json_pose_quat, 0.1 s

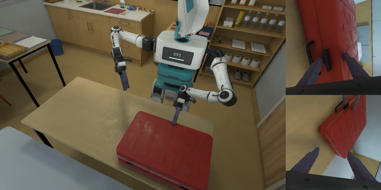R 387 -268 269, 54 51 -67, 49 46 74, 90. L 430 103 110, 89 -3 -46, 46 -1 89, 70. Base. Camera 1106 120 968, -68 -25 -69, -37 93 3
{"right": {"position": [0.387, -0.268, 0.269], "rotation": [0.163, 0.363, 0.838, 0.373], "gripper": 0.090}, "left": {"position": [0.430, 0.103, 0.110], "rotation": [0.375, 0.610, 0.596, 0.362], "gripper": 0.070}, "base": [0.000, 0.000, 0.000]}

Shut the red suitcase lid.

{"right": {"position": [0.387, -0.268, 0.268]}, "left": {"position": [0.429, 0.103, 0.110], "rotation": [0.368, 0.615, 0.598, 0.359], "gripper": 0.067}}
